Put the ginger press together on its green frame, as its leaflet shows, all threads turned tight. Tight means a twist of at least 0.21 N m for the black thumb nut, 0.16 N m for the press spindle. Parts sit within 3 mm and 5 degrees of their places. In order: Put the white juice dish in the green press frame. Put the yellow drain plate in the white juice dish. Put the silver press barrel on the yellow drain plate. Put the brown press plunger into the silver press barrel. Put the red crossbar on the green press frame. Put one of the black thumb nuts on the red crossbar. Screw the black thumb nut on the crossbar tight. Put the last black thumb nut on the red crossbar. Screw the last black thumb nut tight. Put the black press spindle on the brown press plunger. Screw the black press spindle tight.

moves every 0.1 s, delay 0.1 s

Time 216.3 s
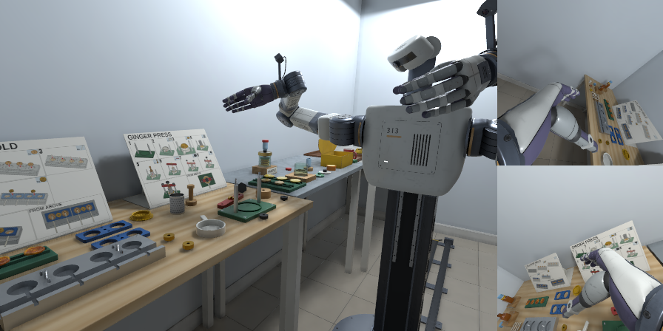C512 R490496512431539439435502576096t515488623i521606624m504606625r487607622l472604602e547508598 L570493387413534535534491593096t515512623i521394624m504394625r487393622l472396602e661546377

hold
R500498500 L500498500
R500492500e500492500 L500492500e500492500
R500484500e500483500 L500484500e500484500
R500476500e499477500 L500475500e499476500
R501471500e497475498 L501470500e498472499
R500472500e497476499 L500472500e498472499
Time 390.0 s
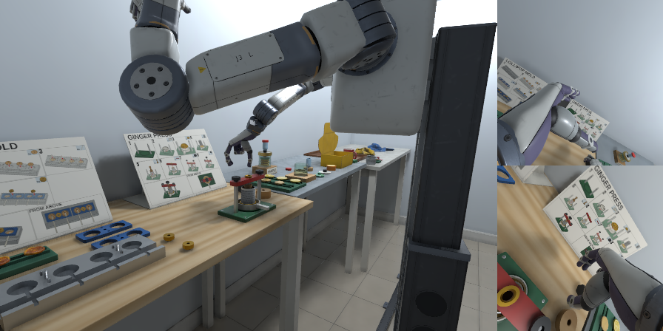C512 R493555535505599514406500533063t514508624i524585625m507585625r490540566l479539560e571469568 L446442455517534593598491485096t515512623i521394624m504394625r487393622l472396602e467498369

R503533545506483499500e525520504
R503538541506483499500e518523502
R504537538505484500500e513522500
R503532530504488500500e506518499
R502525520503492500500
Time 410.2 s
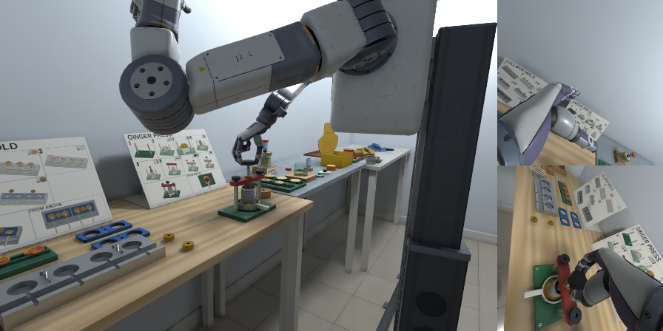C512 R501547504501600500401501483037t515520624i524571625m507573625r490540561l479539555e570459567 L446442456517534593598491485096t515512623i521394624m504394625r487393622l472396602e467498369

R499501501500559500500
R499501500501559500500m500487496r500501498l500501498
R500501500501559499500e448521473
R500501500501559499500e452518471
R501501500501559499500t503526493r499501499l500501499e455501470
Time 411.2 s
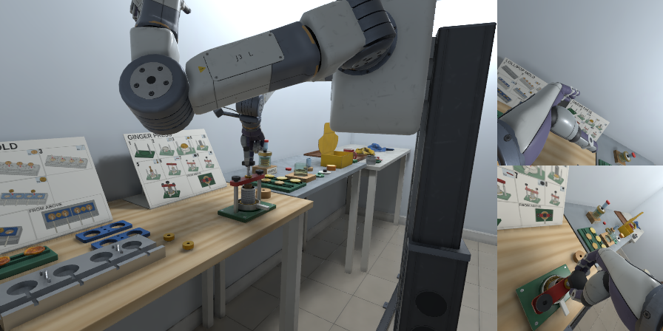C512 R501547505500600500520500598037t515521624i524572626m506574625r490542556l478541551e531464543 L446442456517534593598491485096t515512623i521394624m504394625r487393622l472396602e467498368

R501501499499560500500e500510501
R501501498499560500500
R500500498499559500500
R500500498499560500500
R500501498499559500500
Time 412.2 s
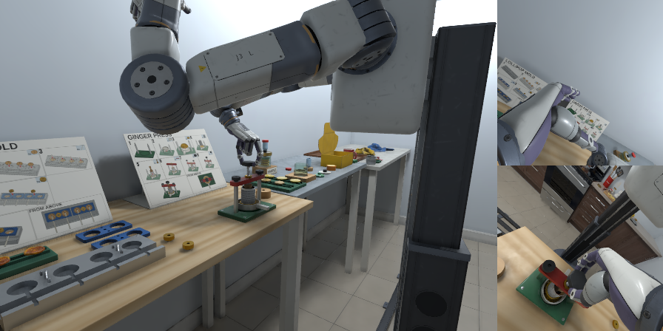C512 R501547505501600501578500437037t517521624i524572626m506573625r490542556l478542551e546473556 L446442456517534593598491485096t515512623i521394624m504394625r487393622l472396602e467497368

R499500498499560501500t499526493r500501500
R498500498500560501500t498525493
R498501499500560501500t499512498i499494499m500494499
R498501499500560501500t501500500i500501500m500501500r500499500
R498500499499547501500t501498500i500503500m500503500e531486510 Le499500500
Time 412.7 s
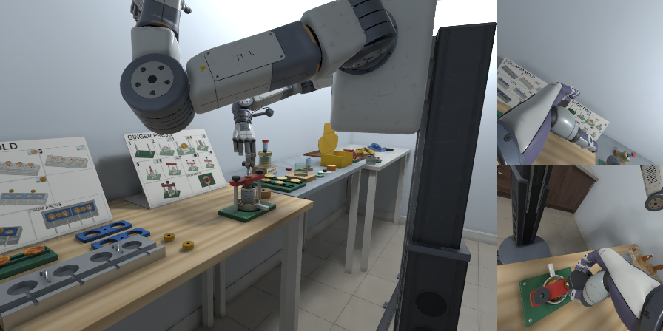C512 R501548504501600501501501400037t516520625i524571626m506573625r490543556l478542551e563472565 L446442456517534593598491485096t515512623i521394624m504394625r487393622l472396602e467497368

R498500500499525501500t501497500i500505500m500505500
R498500500499508501500t500495500i500508500m500507500r500499502l500499502
Ri500506500m500503500r500497503
Rt499498500i500503500m500501500r500499506l501498505
Rt499500500r500500504l500499504
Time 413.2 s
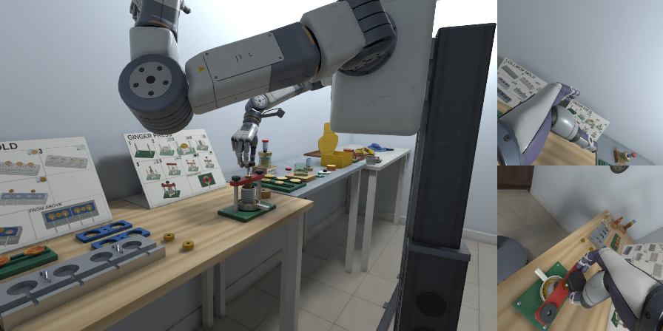C512 R501548504500600499460499408051t516514625i524579626m506580625r490541558l478541553e571469568 L446442456517534593598491485096t515512623i521394624m504394625r487393622l472396602e467497368

Rt499501500r500500503l500500503
R501500501r500500502l500500502
Rr500500502
Rr500500502l500500502
R500500501r500500502
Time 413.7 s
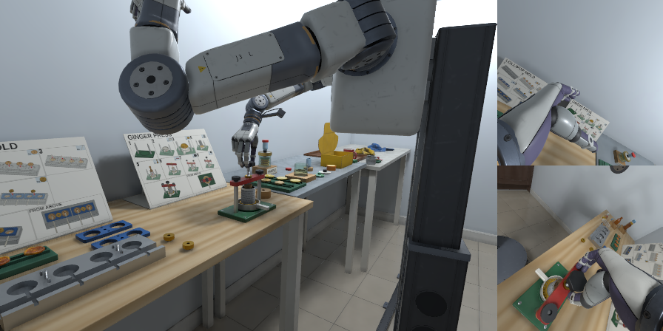C512 R501548504500600499460499408051t516514625i524580626m506579625r490540564l478540558e572469568 L446442456517534593598491485096t515512623i521394624m504394625r487393622l472396602e467497368

Rl501500501
Rl501499501
R500500500500495500500
R500501500501477500500
R500501500501456500500
R499500499500444500500
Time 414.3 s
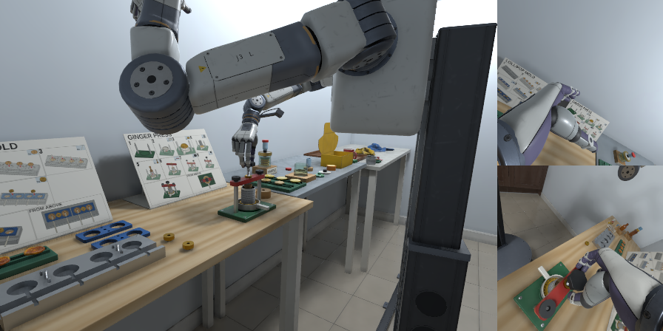C512 R501548505500600500477500403051t516514625i524580626m506579625r490540566l479539560e570470568 L446442456517534593598491485096t515512623i521394624m504394625r487393622l472396602e467497368

R498499499499441500500
R499500499499441500500
R500500499500440499500
R500500500500441500500
R500500500501441500500
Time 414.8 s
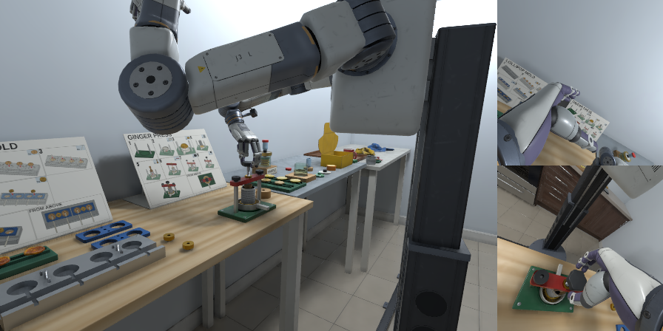C512 R501548504500600499568499426051t515514625i524580626m506579625r490540566l479539560e550474559 L446442456517534593598491485096t515512623i521394624m504394625r487393622l472396602e467497368

R500500501501441500500
R500500500501441500500
R500500500500441500500
R500500500500441500500e478483480
R500500500501440501500
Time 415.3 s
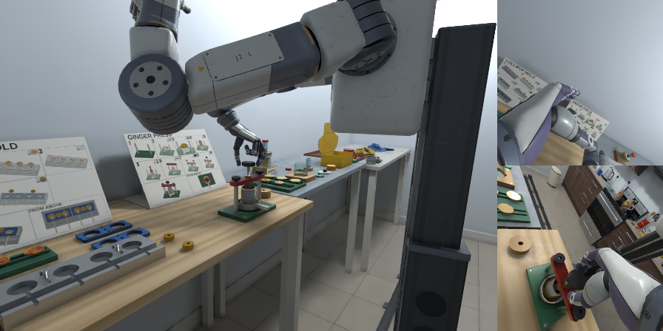C512 R501548504501600499599500514051t515514625i524580626m506579625r490540566l479539560e535473547 L446442456517534593598491485096t515512623i521394624m504394625r487393622l472396602e467497368

R499499501501441501500
R500500500500442500500e494483493
R500500500500441500500
R500500500500442500500
R500500500500441500500
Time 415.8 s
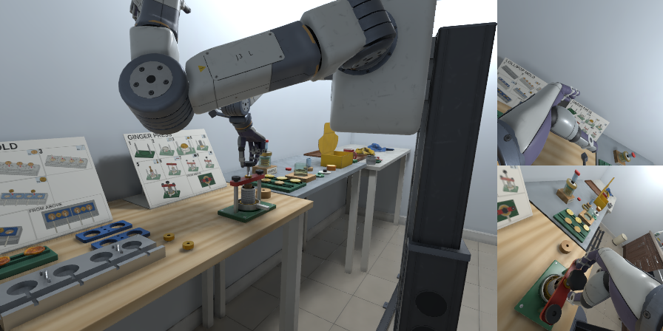C512 R501548504500600499543500590051t515514625i524580626m506579625r490540566l479539560e530464541 L446442456517534593598491485096t515512623i521394624m504394625r487393622l472396602e467497368

R501500500500441500500e512479509
R501500500500441500500
R500500500500442500500
R500499500499442500500e536493529
R500500500499442500500e551510541
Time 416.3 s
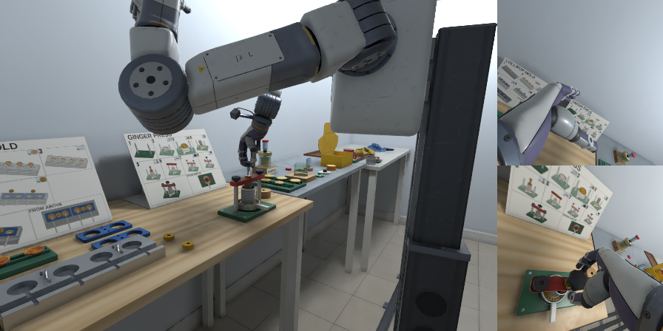C512 R501548504501600500448501586051t515514625i524580626m506579625r490540566l479539560e536455546 L446442455517534593598491485096t515512623i521394624m504394625r487393622l472396602e467498368

R501500500499442501500e566526547
R500500501499443501500e574535543
R500500502499444501500t500505500i500495500m500495500e571526533
R499500502499443501500
R499500501499445501500t500505500i500494500m500495500
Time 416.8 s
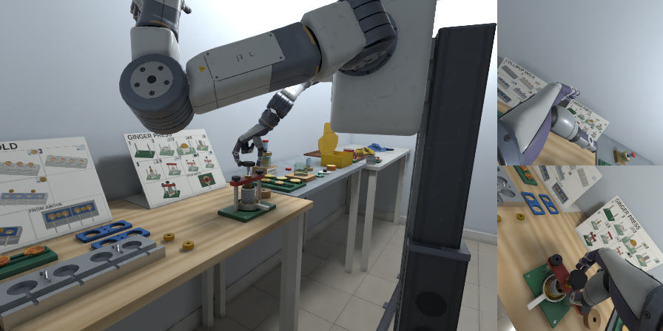C512 R502548504502600500400502508046t516516625i524577626m506577625r490540566l479539560e564464565 L446442456517534593598491485096t515512623i521394624m504394625r487393622l472396602e467498368

R498499500499463502500t499505500i500499500m500500499
R498499500499484501500t499505500m500501500
Rt500504499i499497499m500498499
Rt501514497i499492499m500492499r500500498l500500498
Rt501523494i499488498m500488497r500500497
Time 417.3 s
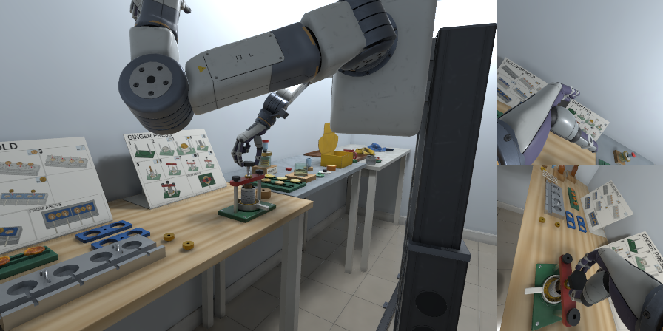C512 R501548504500600500406500465040t516520625i524573625m506575625r490540566l479539560e571458567 L446442455517534593598491485096t515512623i521394624m504394625r487393622l472396602e467498368

R499500501500512500500t501525493i499487498m500488497r500500497l501500497e500508501
R499500500500533500500t501527492i498487497m499487496r500500497e498530502
R499500501500551500500i498487497r500500497l501501498
R499500502500558500500r500500497l500500498
R499500501501559500500r500500497l500500498e452524483
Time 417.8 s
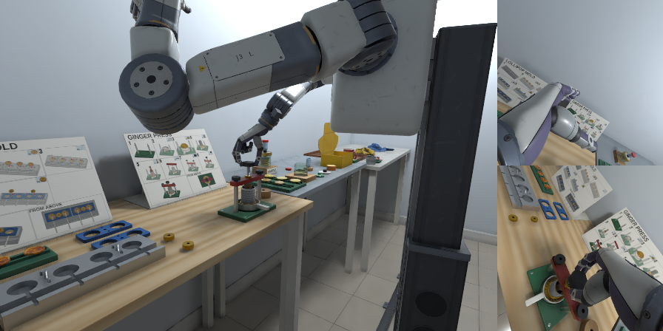C512 R501548504500600499400501510036t516522624i524572625m506574625r490540561l479540555e570467567 L446442456517534593598491485096t515512623i521394624m504394625r487393622l472396602e467497368

R499500501501559499500e446517478
R500500501501560499500r500501498l500501498
R501500501501560499500e450514471
R501501501501559499500e451500467
R501501501501558499500r499501499l500501498e454479467
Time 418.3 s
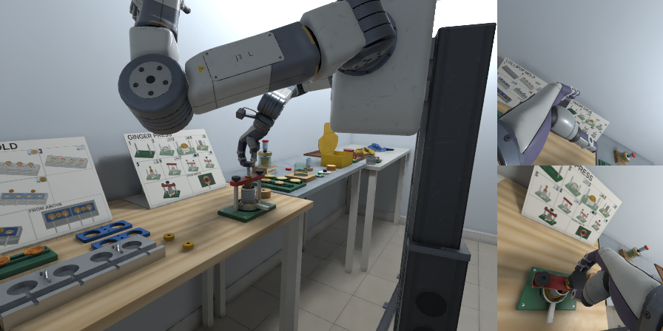C512 R501548504500600499462501592036t515522624i524572625m506574625r491541558l479540553e543476553 L446442456517534593598491485096t515512623i521394624m504394625r487393622l472396602e467497368

R502500501501558499500e460467468 Le500500500
R502500500500559499500e469465471
R502500500500560499500r500501499e479479478
R502500500500560499500e487489485
R502500499500559499500e495499494
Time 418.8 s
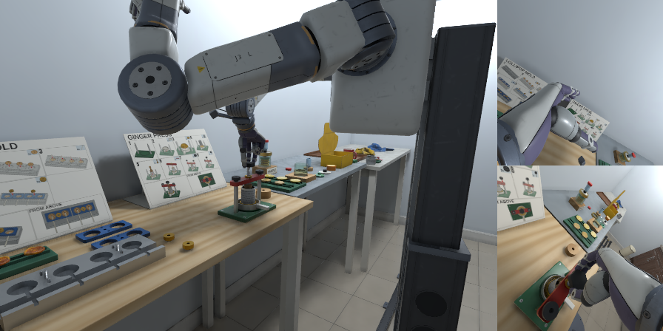C512 R501548505500600500555500584036t516522624i524572625m506574625r490542556l478541551e529465541 L446442456517534593598491485096t515512623i521394624m504394625r487393622l472396602e467498368

R502500499500559500500
R502500499499558500500
R502500499499558500500
R501500498499559500500
R501500498500559500500
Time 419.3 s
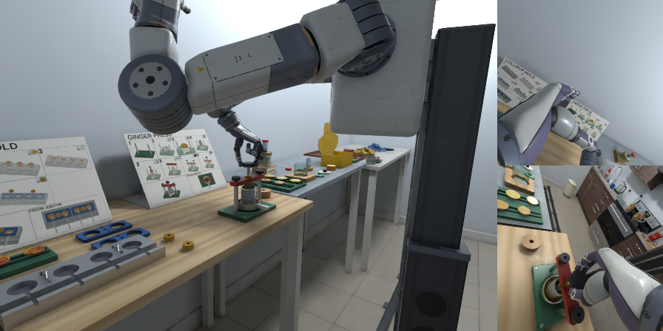C512 R501548505500600500599500511036t516522624i524572625m506574625r490542556l478541551e532468544 L446442456517534593598491485096t515512623i521394624m504394625r487393622l472396602e467498368

R501500498500559500500
R500500498499559500500
R500500498499558501500
R500500498500559501500
R500500498500558501500
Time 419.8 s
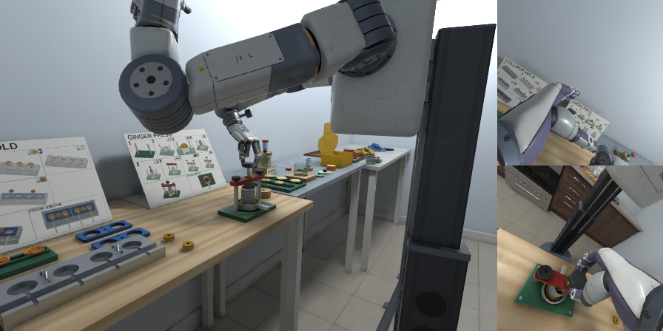C512 R501549505501600500565500424036t516522624i524572625m506574625r490542556l478541551e546472556 L446442456517534593598491485096t515512623i521394624m504394625r487393622l472396602e467498368

R499500498500559500500
R499500499500559500500t500513497i499493498m500493498
R498500499500559501500t500501500i500501500m500500501e543486515
R498500499500548501500t500498500i500502500m500502500
R499499499499527501500t500497500i500504500m500504500
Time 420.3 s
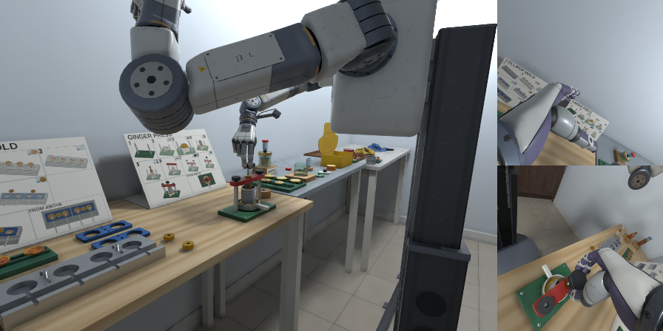C512 R501549505501600500468500405040t516519625i524573625m506575626r490542556l478541551e569468567 L446442456517534593598491485096t515512623i521394624m504394625r487393622l472396602e467497368

R499500499t500493500i500507500m500507500r500499502l500499501
Rt499495500m500504500r500497503l500498505
Ri500503500m500501500r500499506l500499504
R500500500500496500500t499500500r500500504
R501500501501478500500r500499503l501500502
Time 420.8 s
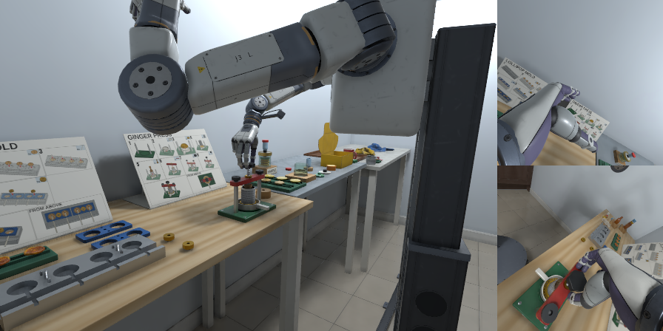C512 R501549504500600499460499408052t515513625i524580625m506580625r490540561l478540555e571467568 L446442456517534593598491485096t515512623i521394624m504394625r487393622l472396602e467498368

R500501501501458500500t500501500r500500502
R499501500500444500500r500500502l500500502
R498500499499441500500r500500502l500500502
R499500499499440500500r500500502
R500500499500441499500l500500502e452500474
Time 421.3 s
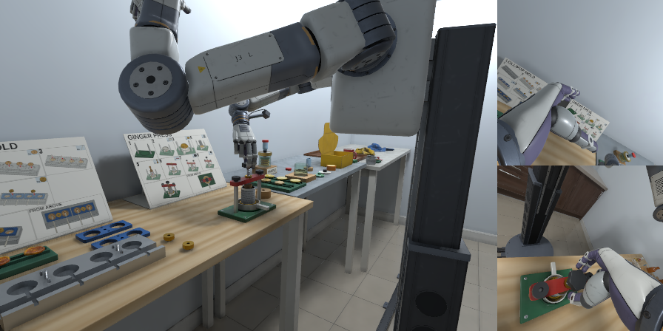C512 R501549505500600499542500409051t515514625i524580625m506579625r490540565l478540558e554473561 L446442456517534593598491485096t515512623i521394624m504394625r487393622l472396602e467497368

R501500499500441500500 Le500500502
R501500500501441500500l501500501
R500501501501441500500r500500501e464495473
R499499501501441500500
R499499500500441500500
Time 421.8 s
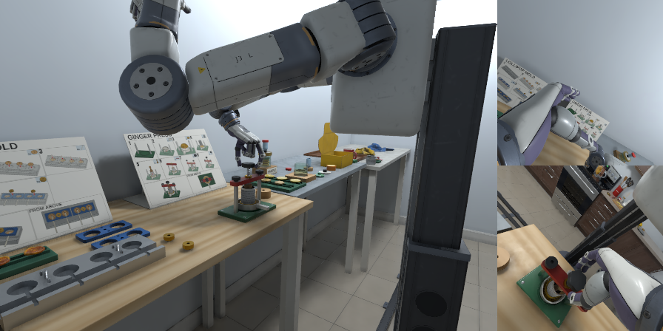C512 R501549505500600499599500484051t515514625i524580625m506579625r490540566l479540560e536471548 L446442456517534593598491485096t515512623i521394624m504394625r487393622l472396602e467498369

R500500499500441500500
R501500500501441500500
R500500500501441501500e488484487
R500500501500441500500
R500500500500442500500
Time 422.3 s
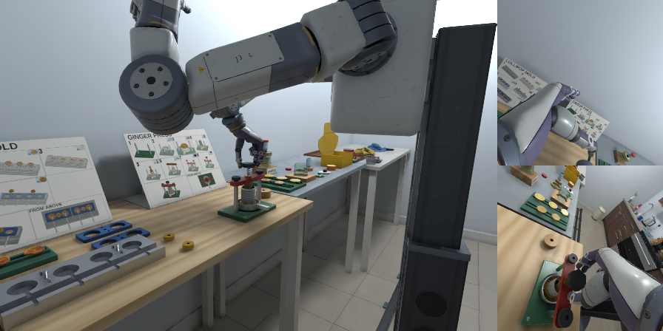C512 R501549505500600499568500573051t515514625i524580625m506579625r490540566l479540560e529465541 L446442456517534593598491485096t515512623i521394624m504394625r487393622l472396602e467498368

R501500500500442500500
R500499500500442500500
R500500500500442500500
R500500500500442500500e515477511
R500500500500442501500
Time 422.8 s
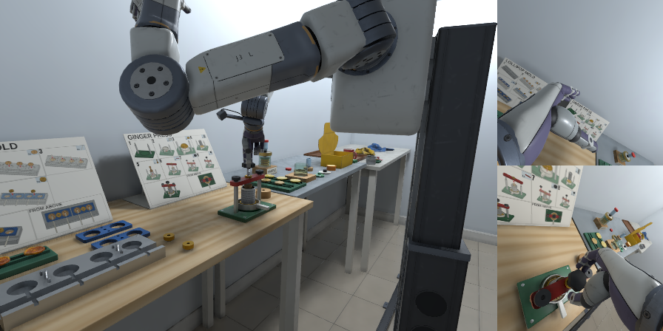C512 R501549505501600500487500599051t515514625i524580625m506579625r490540566l479540560e531459543 L446442456517534593598491485096t515512623i521394624m504394625r487393622l472396602e467498368

R500500500499442500500e536494531
R501500500499442500500e550509542
R501500501499441500500e564525546
R501500501499441501500e573530543
R500500501499442501500t500505500i500495500m500495500e571523535
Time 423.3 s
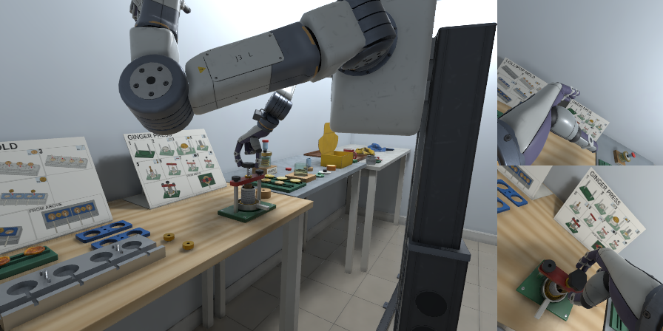C512 R501549504502600500411502545051t515514625i524580625m506579625r490540566l479540560e549458557 L446442456517534593598491485096t515512623i521394624m504394625r487393622l472396602e467498368

R499500502499442502500
R498500501499445502500t500505500i500495500m500495500
R498499500499464501500t500505500i499499500m500501500
R498499500499484501500t500505500m500501500
Rt500501500i500499500m500499500
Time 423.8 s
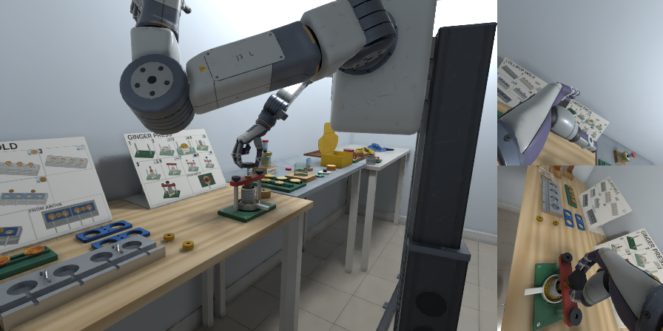C512 R501549504501600500406500466042t515519625i523575625m506576626r490540566l479540560e570457566 L446442455517534593598491485096t515512623i521394624m504394625r487393622l472396602e467498368

Rt500510498i500494499m500493499r500501498l500500499
Rt501520495i499489498m500489497r500500497l500500497
R499500501t501526492i499488497m500488496r500500497
R499500501500512499500t501525493r500500497l500500497
R499500501501532499500t501526492i499487497m500487496r500500497e496525501
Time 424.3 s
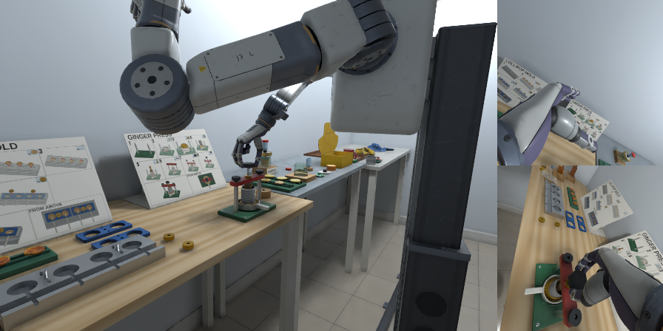C512 R501549504500600499405500469037t516521624i524572625m506573625r490540563l479540556e570458567 L446442456517534593598491485096t515512623i521394624m504394625r487393622l472396602e467498368

R499500501501550499500t501526493r500500497l501501498
R499500501501558500500r500500497l501501498e466528491
R499500501500560500500
R500500501501560500500r500501497l500500498
R500500501501559500500
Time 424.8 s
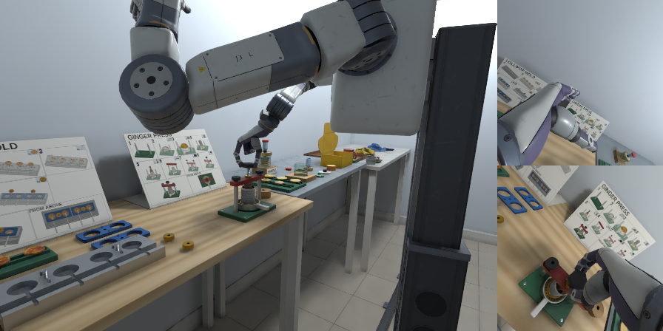C512 R501549504500600499417501556036t515521624i525571625m507573625r490540559l479541553e555472562 L446442456517534593598491485096t515512623i521394624m504394625r487393622l472396602e467498368

R500500501501559499500t502526492l500500498e454521472
R501500501501559499500e455504470
R501500500501559499500r499501499l500501499e455484467
R501500500501559499500e459470468
R501500500501559499500e468465469
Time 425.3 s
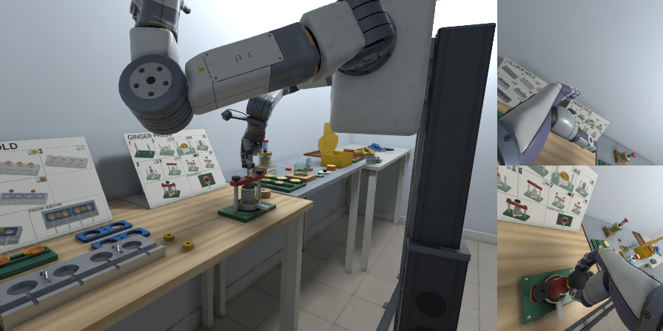C512 R501549504500600499490501599036t516521624i525571625m507573625r490541557l479541551e538474550 L446442456517534593598491485096t515512623i521394624m504394625r487393622l472396602e467498369

R502500500500559500500t503526493r500502499e479480478
R502500500500559500500
R502500500499559499500e498501498
R501500500499559499500
R501500499500559500500e506504507 Le500500499
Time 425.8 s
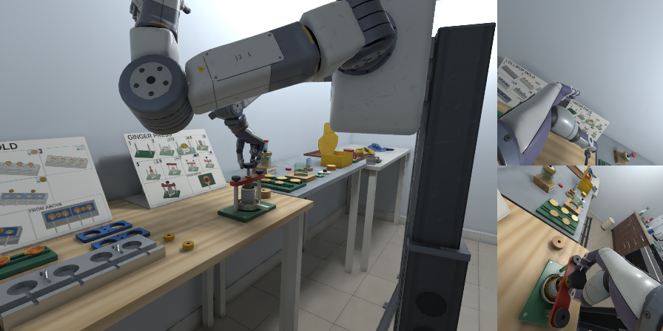C512 R501549505500600500577500564036t517521624i525572625m507573625r490543556l478542551e529467541 L446442456517534593598491485096t515512623i521394624m504394625r487393622l472396602e467498368

R501500499500558500500
R501500499500558500500
R501500499499558500500
R500500499500559500500
R500500498500559500500
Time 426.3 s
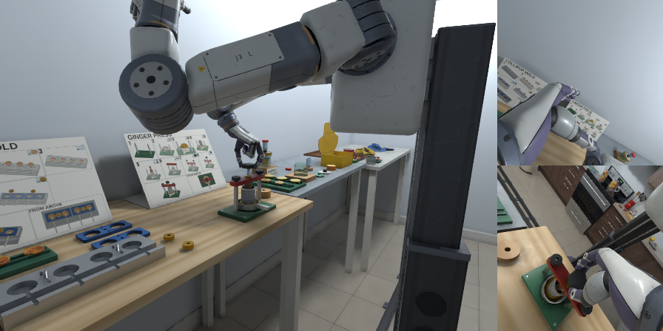C512 R501550505500600500596500472036t517521624i525572625m507573625r490543556l478542551e536471548 L446442456517534593598491485096t515512623i521394624m504394625r487393622l472396602e467497368

R500500498500558500500
R500500499500558500500
R500500499500558500500
R500500499500559500500
R500500499500559500500t500514497i499494499m499494498
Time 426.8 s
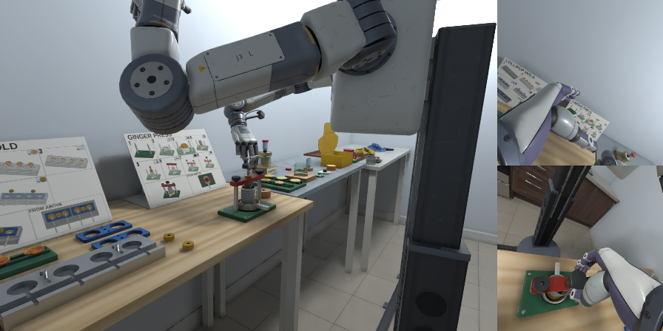C512 R501550505501600500531500405036t518521624i525572625m507573625r490543556l478542551e554473561 L446442456517534593598491485096t515512623i521394624m504394625r487393622l472396602e467498368

R499500499500559500500t501500500i500501500m500500501
R499500499499547501500t500498500i500502500m500502500
R499499499499526501500t500496500i500504500m500504500
Rt500494499i500507500m500507499r500499502l500499501
R499500500500501500500t499495500i499505500m500504500r500496503l500499504
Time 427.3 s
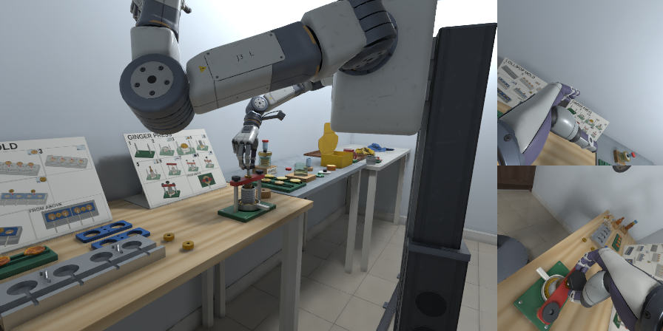C512 R501550504500600499461499408044t517517625i525575625m507576625r490543556l478542551e570469568 L446442456517534593598491485096t515512623i521394624m504394625r487393622l472396602e467498368

Rt498498500r500499505l500499503
Rr500499503l501499505
Rr500500502
R500500500500489500500r500501504l501499504
R500501501500468500500r500501504
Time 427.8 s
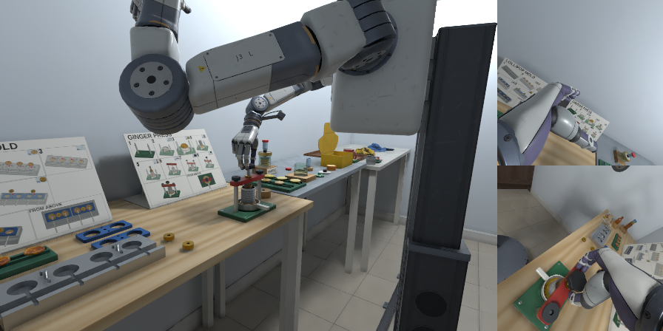C512 R501550505500600500464500407051t515514624i524579625m507579625r490541562l479539558e570469568 L446442456517534593598491485096t515512623i521394624m504394625r487393622l472396602e467497368

R499501500500450500500r500500502
R499500499500442500500r500499502l500500501
R499499499500441500500e451503479
R500499499500441500500
R500499500500441500500
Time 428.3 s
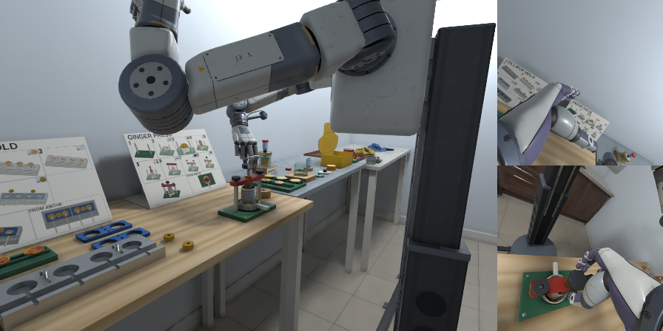C512 R501550505500600500541500409051t515514624i524579625m507579625r490540566l479539560e556473562 L446442456517534593598491485096t515512623i521394624m504394625r487393622l472396602e467498368

R500500500500441500500
R500501500500440500500
R500500500501441500500
R500500500501441500500
R500500500501442500500e477487478
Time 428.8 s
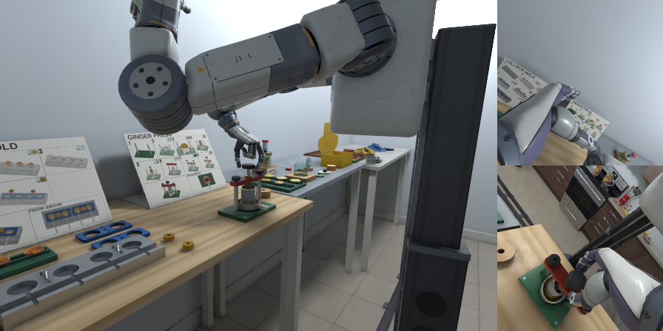C512 R501550504500600499599500484051t515514624i524579625m507579625r490540566l479539560e537473549 L446442456517534593598491485096t515512623i521394624m504394625r487393622l472396602e467498369

R500500500501441500500
R500500500501441500500
R500500500500442500500
R500500500500442500500
R500500501500441500500
